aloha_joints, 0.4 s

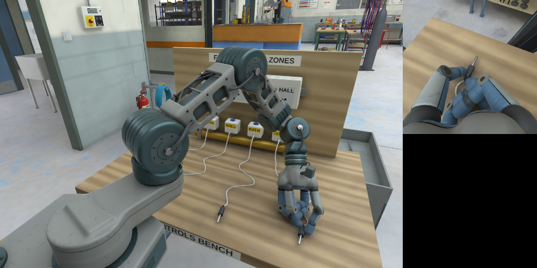R joints 22 13 56 91 51 50 -133, 355 -383 8, -63 -17 -76, 29 86 -43, 5, tips 0 -24 161, -22 0 96, 0 0 147, 16 0 127. Torso joints 576. Base. Camera -157 -320 516, 83 34 -45, 37 -93 -3
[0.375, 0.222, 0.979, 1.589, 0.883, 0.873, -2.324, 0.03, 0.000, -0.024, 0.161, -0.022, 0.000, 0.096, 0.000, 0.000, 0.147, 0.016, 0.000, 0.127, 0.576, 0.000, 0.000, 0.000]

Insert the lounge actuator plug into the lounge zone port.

[0.382, 0.219, 0.962, 1.589, 0.877, 0.899, -2.346, 0.00, 0.000, 0.000, 0.150, -0.024, 0.000, 0.098, 0.000, -0.008, 0.142, 0.018, 0.000, 0.125, 0.575, 0.000, 0.000, 0.000]
